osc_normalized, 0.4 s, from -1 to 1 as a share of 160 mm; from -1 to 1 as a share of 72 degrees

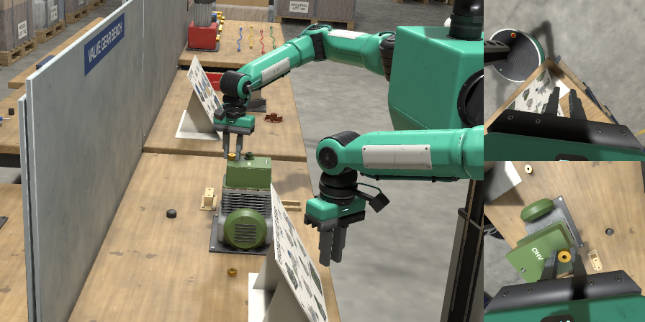R 472 -440 255, 0 0 -100, 87 -50 0, 24. L 453 323 320, -1 0 -100, 92 39 -1, 19. Base. Camera 924 1454 933, -23 -91 -34, -97 23 6

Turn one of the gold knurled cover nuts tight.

[-0.004, 0.000, -0.001, -0.001, 0.000, -0.696, 0.99, 0.000, 0.000, 0.000, 0.000, 0.000, 0.000, 0.65, 0.000, 0.000, 0.000]
